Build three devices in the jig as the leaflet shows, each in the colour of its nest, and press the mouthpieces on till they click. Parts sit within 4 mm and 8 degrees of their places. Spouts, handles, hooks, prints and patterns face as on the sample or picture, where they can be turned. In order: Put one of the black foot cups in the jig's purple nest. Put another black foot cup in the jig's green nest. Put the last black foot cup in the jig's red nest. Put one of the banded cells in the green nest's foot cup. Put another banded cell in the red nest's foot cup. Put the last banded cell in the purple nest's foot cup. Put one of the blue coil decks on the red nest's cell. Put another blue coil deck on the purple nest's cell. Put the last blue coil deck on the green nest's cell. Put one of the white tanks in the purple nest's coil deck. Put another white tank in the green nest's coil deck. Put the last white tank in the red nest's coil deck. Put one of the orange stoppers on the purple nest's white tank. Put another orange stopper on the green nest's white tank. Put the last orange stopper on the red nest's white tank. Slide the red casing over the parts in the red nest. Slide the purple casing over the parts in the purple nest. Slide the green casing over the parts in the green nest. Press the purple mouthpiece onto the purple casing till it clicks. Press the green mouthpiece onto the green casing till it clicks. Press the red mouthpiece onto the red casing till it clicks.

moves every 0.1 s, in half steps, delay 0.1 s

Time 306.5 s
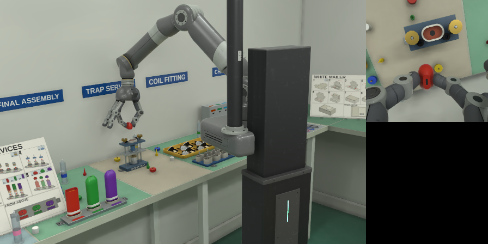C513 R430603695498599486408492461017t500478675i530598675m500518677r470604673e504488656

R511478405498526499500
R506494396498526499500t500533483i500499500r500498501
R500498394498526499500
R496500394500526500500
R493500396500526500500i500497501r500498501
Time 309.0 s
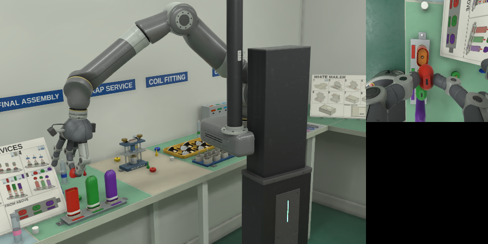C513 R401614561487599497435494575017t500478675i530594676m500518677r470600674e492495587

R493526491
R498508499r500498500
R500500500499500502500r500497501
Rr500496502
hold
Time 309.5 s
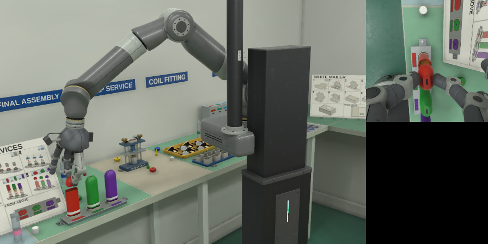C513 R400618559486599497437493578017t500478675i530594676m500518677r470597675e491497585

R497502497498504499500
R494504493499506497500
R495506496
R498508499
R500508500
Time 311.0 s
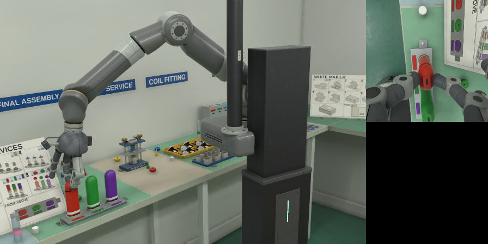C513 R399621558487599497439494579017t500478675i530594676m500518677r470595677e489500583

R500508500
R502510501
hold
hold
R500508500
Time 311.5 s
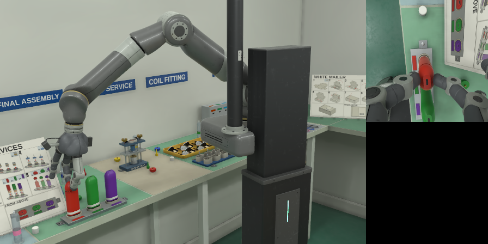C513 R399622558486599497439494579017t500478675i530594676m500518677r470595677e489500583

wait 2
R502512501
R502518501
R500522500
R500526500
R502530501t500532484m500452470
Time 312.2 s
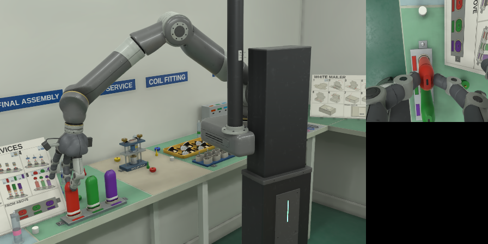C513 R399622558486599497439494579017t500479674i530594676m500519677r470595677e488501583

R502532501
R502536501
R502538501
hold
hold
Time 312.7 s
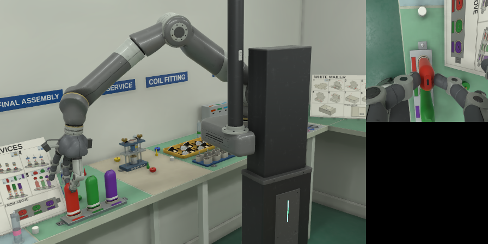C513 R399623558485599496439494579017t500479674i530594676m500519677r470595677e488501583

R504518502
R504504502
R502498501
R502496501
R500494500
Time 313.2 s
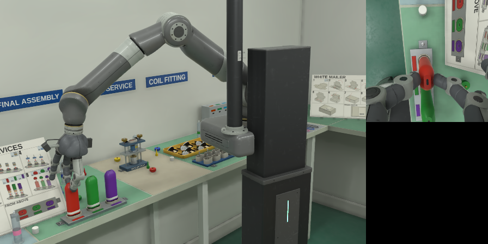C513 R399623558487599497439494579016t500479674i530594676m500519677r470595677e489501583

R500492500
hold
hold
hold
R500504500
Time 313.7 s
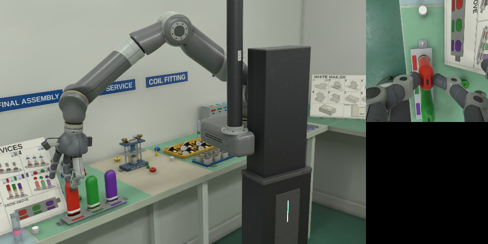C513 R399622558487599497439494579016t500479674i530594676m500519677r470595677e489500583

R500508500
R500510500
R500510500
R502514501
R501518503
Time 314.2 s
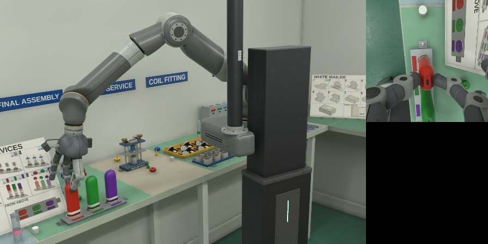C513 R399623558486599497439494579017t500479674i530594676m500519677r470595677e488501583

R501520503
R500522500
R500524500
R501522503
R501512503
R502504501
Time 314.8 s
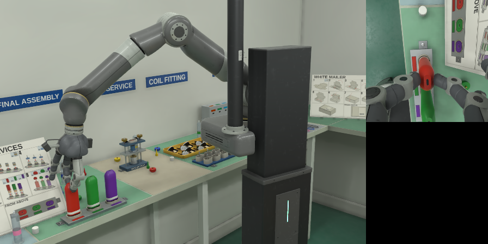C513 R399623558486599497439494579017t500479674i530594676m500519677r470595677e488501583

R500502500
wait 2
Rt500517493m500473488
Rt500500501m500499500
Rt500499500m500501500
Rt500498500m500502500
Rt500497499m500503499
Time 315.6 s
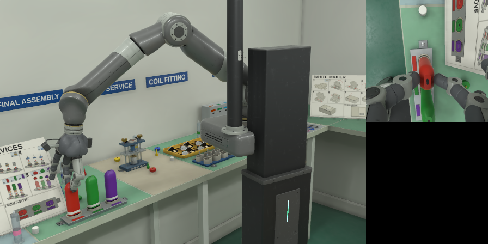C513 R399623558487599497439494579021t500477675i530594676m500521677r470595677e488501583

Rt500491500i500509496m500509500r500508496
Rt500486500i500519490m500513500r500517491
Rt500488501i500520489m500510501r500517490
Rt500494501i500516489r500516489
Ri500510492r500512491
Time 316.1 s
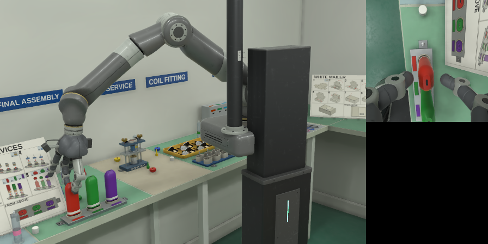C513 R399623558487599497439494579045t500465675i530613667m500533678r470610668e488501583

Ri500508493r500512491
Ri500511491
Rr500505496
Ri500505496
R502488501i500501498
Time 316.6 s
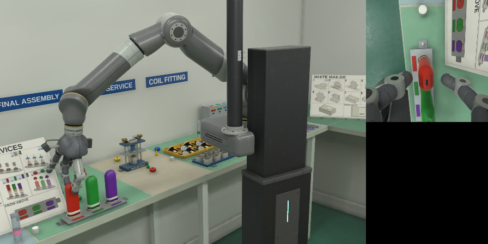C513 R399623558487599497439494579046t500464676i530625657m500534678r470625657e488501583

R502470501
R503446499i500502498
R503426497
R507416492i500505496
R512414487i500504496
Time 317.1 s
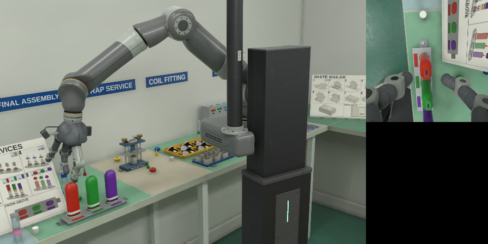C513 R400608557486599497439494579046t500464676i530623659m500534678r470624657e494494585

R514426486i500502498
R514442486
R508462490
R503484497
hold
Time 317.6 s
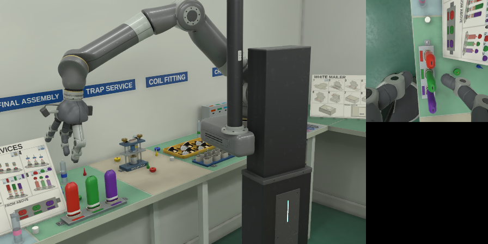C513 R403594555486599497439494579046t500464676i530625657m500534678r470624657e499489586

hold
hold
hold
hold
hold
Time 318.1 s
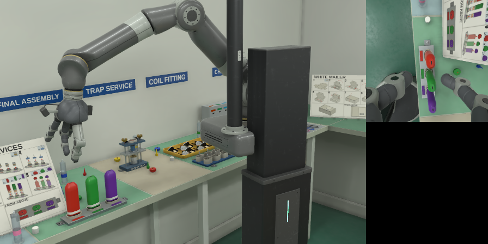C513 R403594555487599497439494579046t500464676i530625657m500534678r470624657e499489586

hold
hold
hold
hold
hold
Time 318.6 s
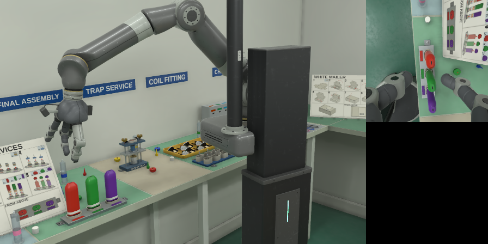C513 R403594555487599497439494579046t500464676i530625657m500534678r470624657e499489586

done
